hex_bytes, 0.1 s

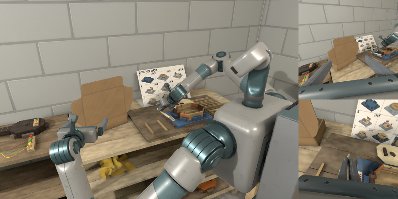R 66 635 1240, -36 71 61, 87 1 50, 7. L -260 449 776, 1 17 99, 100 -3 -1, 128. Base. Camera 737, -1 41 91, 100 2 0

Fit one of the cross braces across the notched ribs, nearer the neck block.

7F39247C88157FE844FFF803805803800800800000800800800
